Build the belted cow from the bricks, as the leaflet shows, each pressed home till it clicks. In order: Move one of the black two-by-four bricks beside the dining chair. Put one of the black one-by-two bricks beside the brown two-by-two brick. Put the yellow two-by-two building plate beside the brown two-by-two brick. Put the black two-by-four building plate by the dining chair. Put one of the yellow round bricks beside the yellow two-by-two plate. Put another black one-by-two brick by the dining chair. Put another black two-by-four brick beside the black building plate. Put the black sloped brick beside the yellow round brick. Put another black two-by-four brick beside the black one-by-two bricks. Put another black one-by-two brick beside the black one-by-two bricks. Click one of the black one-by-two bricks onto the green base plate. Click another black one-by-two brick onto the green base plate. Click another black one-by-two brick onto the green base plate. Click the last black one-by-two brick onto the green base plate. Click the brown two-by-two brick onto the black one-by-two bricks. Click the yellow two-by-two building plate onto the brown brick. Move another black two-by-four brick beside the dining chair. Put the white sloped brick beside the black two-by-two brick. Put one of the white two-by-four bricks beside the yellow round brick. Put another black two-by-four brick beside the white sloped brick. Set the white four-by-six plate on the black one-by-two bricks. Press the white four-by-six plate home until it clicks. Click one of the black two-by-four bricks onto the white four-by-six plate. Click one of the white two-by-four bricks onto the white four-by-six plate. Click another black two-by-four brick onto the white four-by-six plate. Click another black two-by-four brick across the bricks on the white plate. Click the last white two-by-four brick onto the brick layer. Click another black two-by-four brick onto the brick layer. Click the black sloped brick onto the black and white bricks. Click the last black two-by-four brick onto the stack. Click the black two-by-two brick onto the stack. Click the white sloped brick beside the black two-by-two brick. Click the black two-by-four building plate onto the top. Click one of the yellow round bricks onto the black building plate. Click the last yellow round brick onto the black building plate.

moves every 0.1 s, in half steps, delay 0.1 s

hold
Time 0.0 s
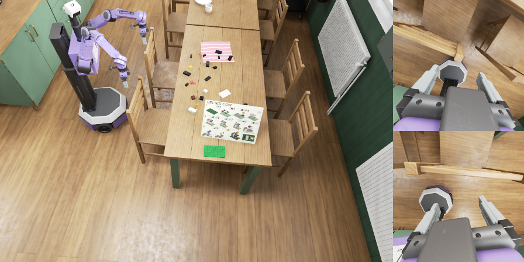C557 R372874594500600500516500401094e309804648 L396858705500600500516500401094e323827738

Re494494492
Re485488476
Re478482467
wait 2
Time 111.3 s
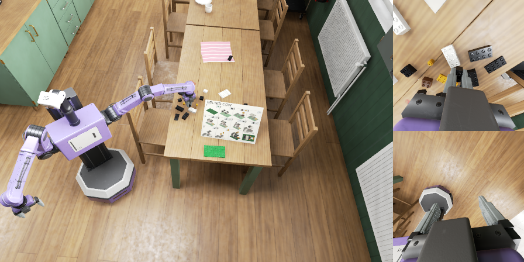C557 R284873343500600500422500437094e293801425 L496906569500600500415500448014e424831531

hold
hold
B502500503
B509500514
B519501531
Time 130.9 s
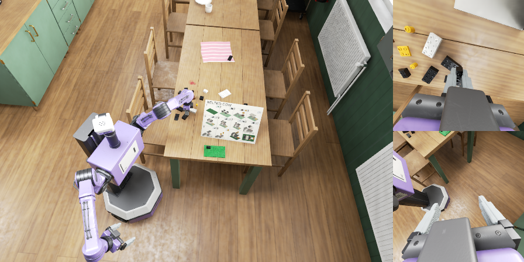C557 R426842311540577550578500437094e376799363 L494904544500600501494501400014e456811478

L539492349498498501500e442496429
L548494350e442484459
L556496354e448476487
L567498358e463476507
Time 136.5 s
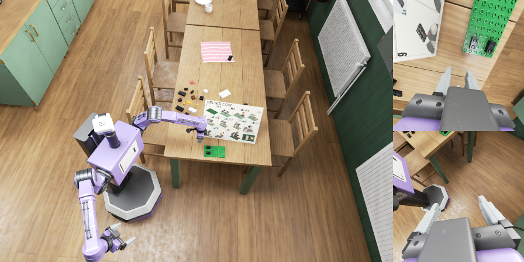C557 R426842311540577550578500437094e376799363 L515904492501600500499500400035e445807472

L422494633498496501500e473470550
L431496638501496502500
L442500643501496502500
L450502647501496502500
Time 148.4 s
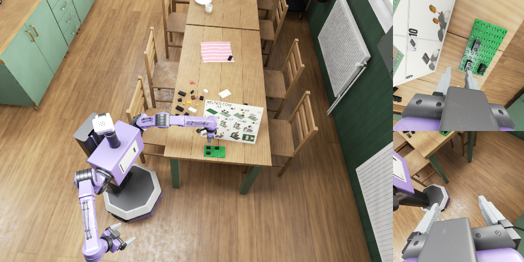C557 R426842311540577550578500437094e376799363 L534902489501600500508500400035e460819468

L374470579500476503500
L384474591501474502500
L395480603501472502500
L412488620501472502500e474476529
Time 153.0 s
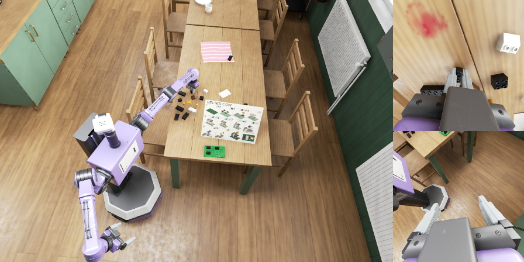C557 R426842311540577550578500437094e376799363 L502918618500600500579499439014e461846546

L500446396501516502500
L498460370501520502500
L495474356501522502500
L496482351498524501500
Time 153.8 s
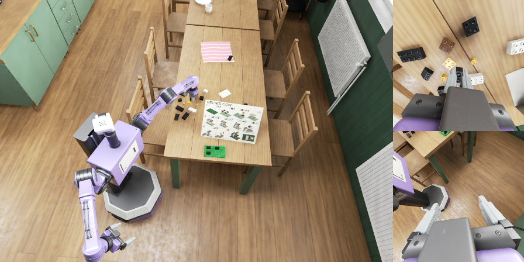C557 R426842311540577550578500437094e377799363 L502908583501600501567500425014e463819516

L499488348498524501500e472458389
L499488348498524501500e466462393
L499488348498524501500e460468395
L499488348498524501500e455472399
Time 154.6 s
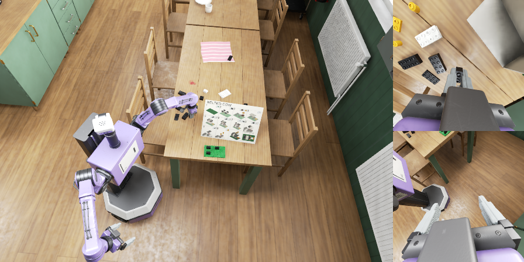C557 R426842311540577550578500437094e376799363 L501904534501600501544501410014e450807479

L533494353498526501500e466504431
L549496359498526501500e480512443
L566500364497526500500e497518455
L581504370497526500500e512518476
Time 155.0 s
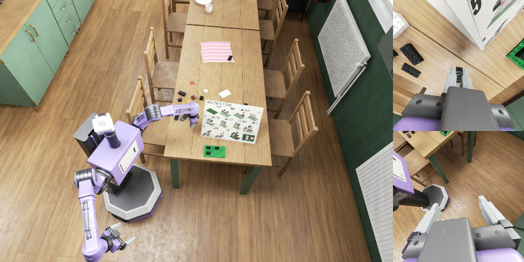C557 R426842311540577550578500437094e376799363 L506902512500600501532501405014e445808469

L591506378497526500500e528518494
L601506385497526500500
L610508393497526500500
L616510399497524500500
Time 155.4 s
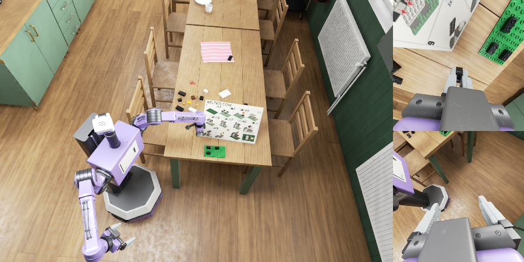C557 R426842311540577550578500437094e376799363 L520903494500600501519501402014e450812467

L619510402499524498500
L620512403499524498500
L615514407499524498500e577574503
L607518416499520498500e575580504
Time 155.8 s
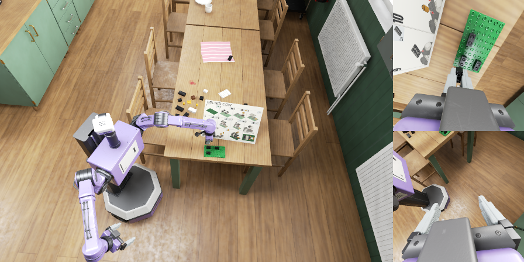C557 R426842311540577550578500437094e376799363 L535904480500600501508501400014e459818468

L586530431499516498500e565576504
L560544453499512498500e550564503
L535546474e533546501
hold
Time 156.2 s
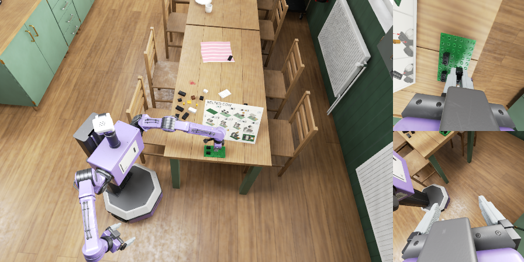C557 R426842311540577550578500437094e376799363 L549908469500600501498501400014e469830468

L506516495
hold
hold
hold
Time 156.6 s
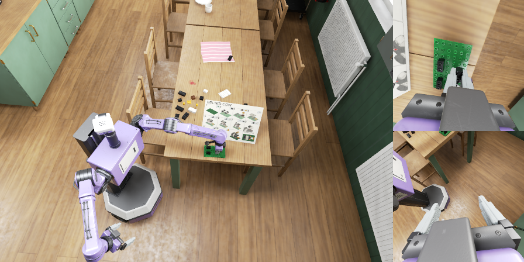C557 R426842311540577550578500437094e376799363 L551912467500600500496500400014e471833468

L502512499
L503524500
L503536500
L503538500
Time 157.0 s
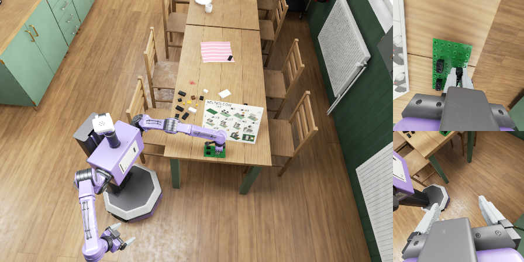C557 R426842311540577550578500437094e376799363 L552914467500600500496500400014e471833468

L502530499
L502520499
hold
hold
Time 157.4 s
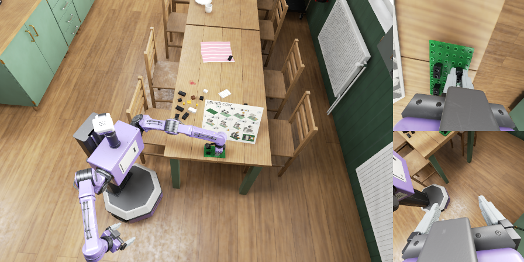C557 R426842311540577550578500437094e376799363 L552919467500600500496500400014e473836468

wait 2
L500506500
L500510500
L500516500
L500518500
L500520500
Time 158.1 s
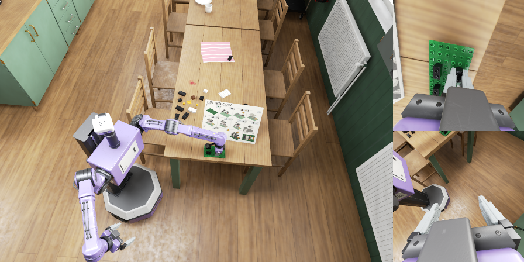C557 R426842311540577550578500437094e376799363 L552920467500600500496500400014e473836468

L500522500
L500524500
hold
hold
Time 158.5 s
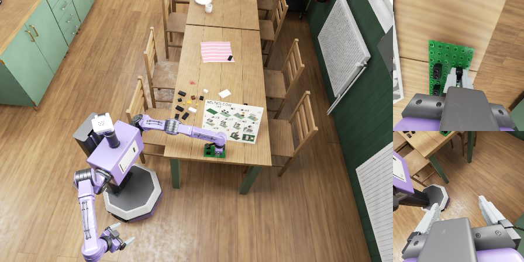C557 R425842311540576550578500437094e376799363 L552920467501600500496500400014e473837468

hold
L500514500
L500504500
L500502500
L500502500500500500510
L500502500500500500509
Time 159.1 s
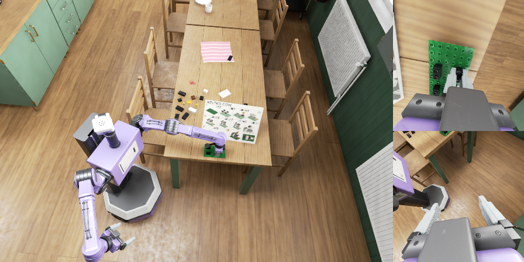C557 R426842311540577550578500437094e376799363 L552920467500600500496500400014e473836468

hold
hold
L500494500
L498470501
L494442505500498500528
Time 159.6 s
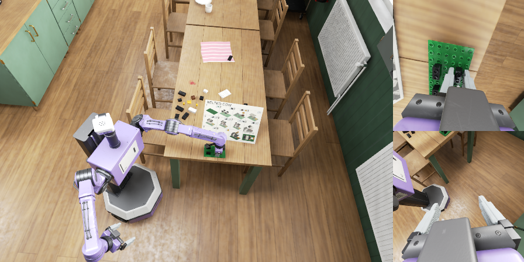C557 R426842311540577550578500437094e376799363 L552920467500600500496500400023e473836468

L472422523500496500500
L443418545500494500500e444424499
L415430566500492500500e428412496
L395446580500490500500e418412496
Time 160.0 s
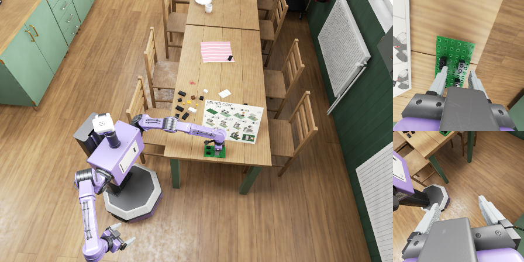C557 R426842311540577550578500437094e376799363 L549910470500600500498500400051e469829468

L384458589498490501500e416416500
L379466592500490503500
L379468592500490503500
L382470595501488502500
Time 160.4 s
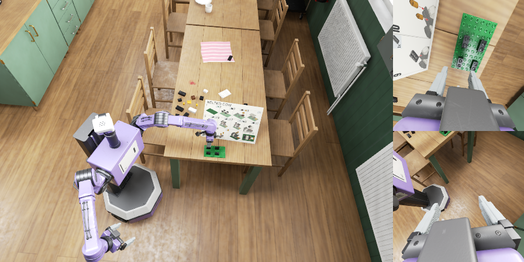C557 R426842311540577550578500437094e376799363 L533902482501600499503499400051e456816468

L386472602501488502500
L395478610501488502500e440460523
L409486622501488502500e460468530
L423494632500486503500e480478540
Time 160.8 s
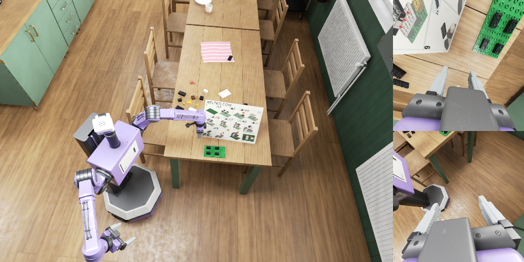C557 R426842311540577550578500437094e376799363 L515898498501600500509500400051e444807471

L439500640501486502500e499484553
L453508645501486502500e515490564
L467512649501488502500e529496573
L478518651501488502500e541504582
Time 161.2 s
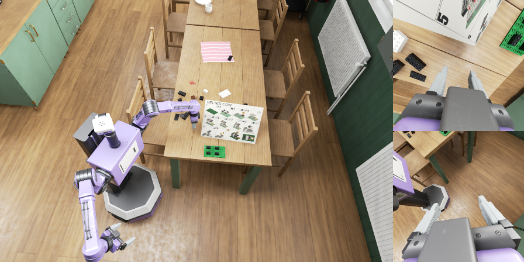C557 R426842311540577550578500437094e376799363 L505897519500600500516499401051e442804478

L487522654501488502500e548512589
L496524655501488502500e552520593
L499526656503488500500e550528597
L503526655502488499500e548534601
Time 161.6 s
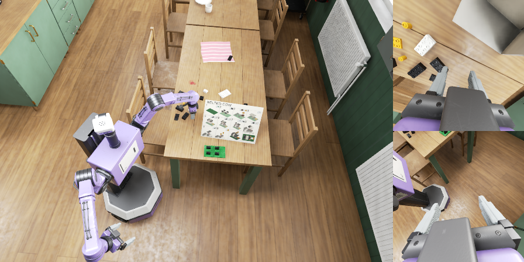C557 R426842311540577550578500437094e376799363 L503900541500600499522499403051e449804492

L503528655502488499500
L503528655502488499500
L503528655503490500500
L503528655503490500500
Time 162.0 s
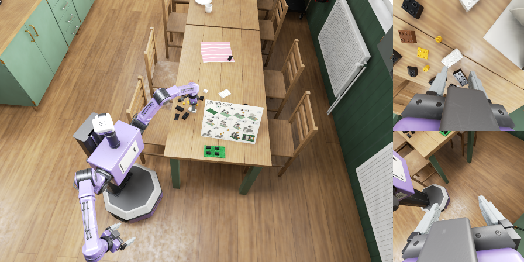C557 R426842311540577550578500437094e376799363 L503904565500600499528499404051e456810508

L503526655503490500500
L502528650503488500500
L502532630502490499500
L503534605502492499500
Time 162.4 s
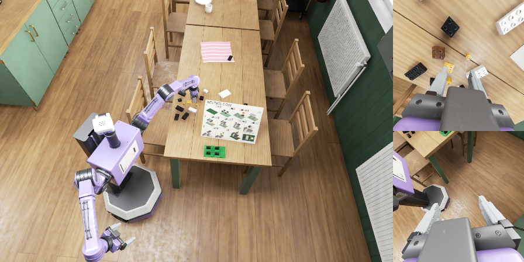C557 R426842311540577550578500437094e376799363 L504908591500600499535499406051e460823529

L500526567
L500514537
hold
hold
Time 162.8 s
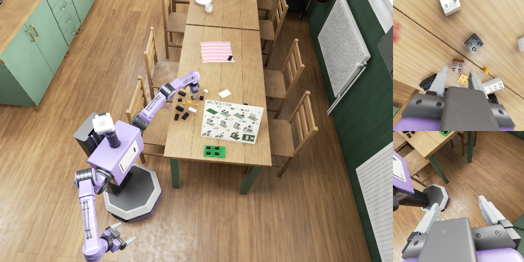C557 R426842311540577550578500437094e376799363 L504912601500600499537499407051e460829536

hold
hold
L503518500500498500495
L506536501500496500500
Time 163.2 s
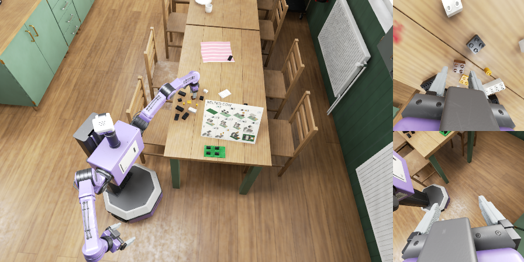C557 R426842311540577550578500437094e376799363 L504912602500600500537499407051e460830536

L506552501
L504554502
L500540500
hold
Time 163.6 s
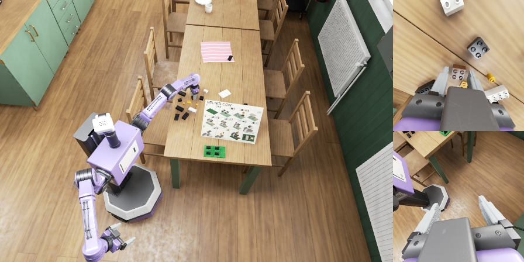C557 R426842311540577550578500437094e376799363 L505919602500600499538499408046e462833537

hold
hold
hold
L501500502500500500460
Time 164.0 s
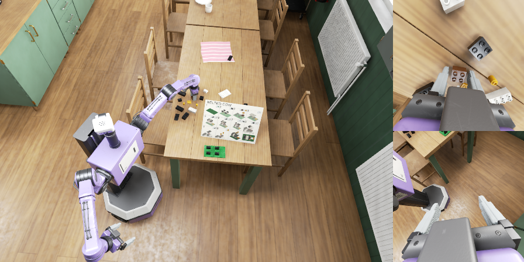C557 R426842311540577550578500437094e376799363 L505921602500600500539500408046e462834538

L501500502500500500460
L500500500500500500460
L500500500500500500490
L499494498500500500490
L500470497500500500490e502488486
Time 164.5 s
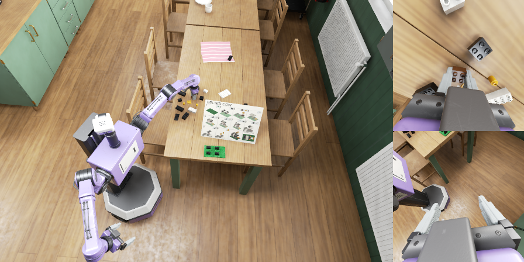C557 R426842311540577550578500437094e376799363 L505921602500600500538500408030e462834538

L500444487
L498430454500504500500
L497430415500506500500
L493442380501510502500
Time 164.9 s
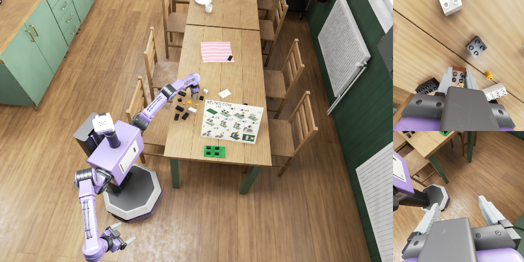C557 R426842311540577550578500437094e376799363 L505915600500600500538500408030e462830535

L495454362501510502500
L493466353500512500500
L493470350498512501500
L492472349498512501500
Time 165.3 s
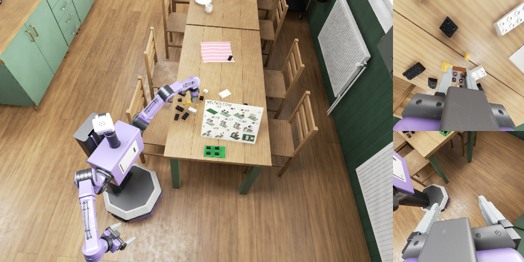C557 R426842311540577550578500437094e376799363 L504907581501600501534501406030e459817519

L492472349498512501500e466450391
L492472349498512501500
L494472348498512501500
L494472348498510501500
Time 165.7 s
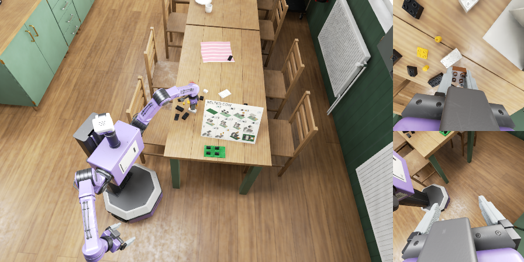C557 R426842311540577550578500437094e376799363 L503903558501600501527501404030e454808502

L494474348498510501500
L498476350498512501500e448484404
L507478348498512501500
L525482352498514501500
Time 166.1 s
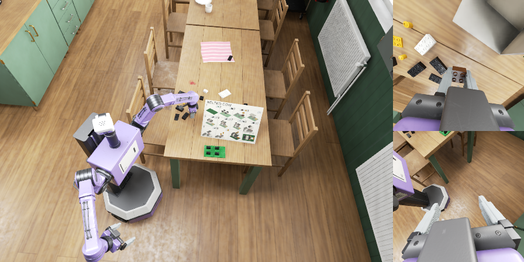C557 R426842311540577550578500437094e376799363 L502898532501600501521501402030e444803483

L543488356498514501500
L565498367498514501500
L584504375498514501500
L600512386498512501500e550536470
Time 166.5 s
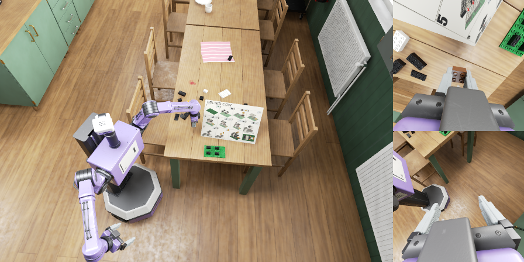C557 R426842311540577550578500437094e376799363 L507896513500600501515501401030e442804475

L613516394497512500500e563544478
L620522403497512500500
L626524411499512498500
L630526421499512498500
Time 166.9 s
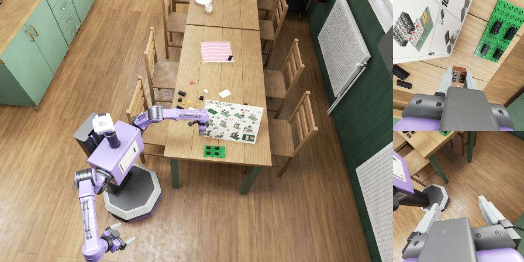C557 R426842311540577550578500437094e376799363 L526898494499600500508500400030e453812471

L633528424499512498500
L634530428499512498500
L634530428499512498500
L624532433499510498500
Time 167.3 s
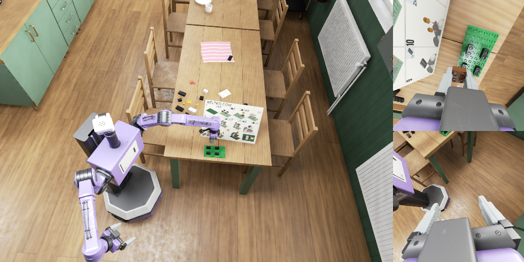C557 R426842311540577550578500437094e376799363 L546902483499600500501500400030e468825473

L609536442499508498500
L577548460499506498500
L549554476
L526544491
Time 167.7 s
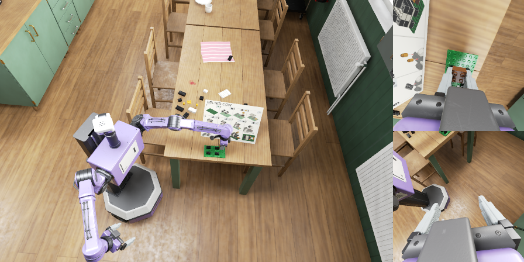C557 R426842311540577550578500437094e376799363 L560907474499600500497500400030e478839477

L512526496
hold
hold
hold
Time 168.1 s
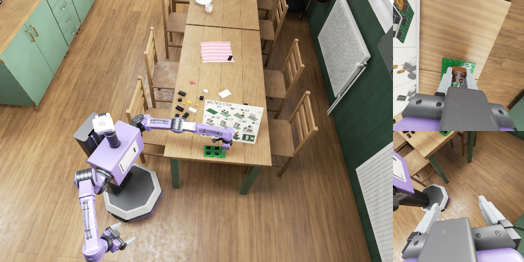C557 R426842311540577550578500437094e376799363 L564912473500600500496500400030e481846478

L500512500
L502524499
L503536500
L503538500
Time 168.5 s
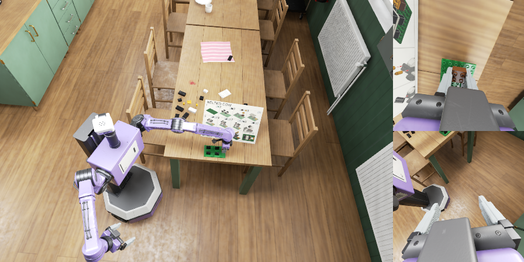C557 R426842311540577550578500437094e376799363 L564914473500600500496500400030e481847478

L503530500
L500520500
hold
hold
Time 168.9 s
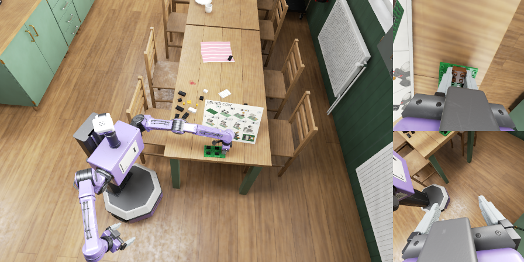C557 R426842311540577550578500437094e376799363 L564919473500600500496500400030e482849478

L500502500
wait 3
L500506500
L500510500
L500514500
L500518500
L500522500500500500500
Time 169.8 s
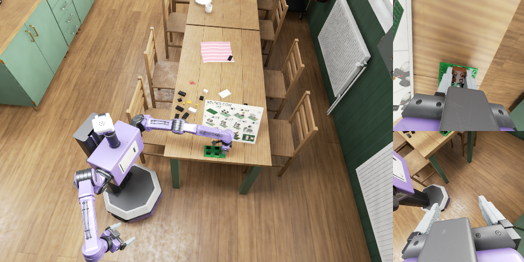C557 R425842311540577550578500437094e376799363 L564919473500600500496500400030e482849478

L500524500
L500522500
hold
hold
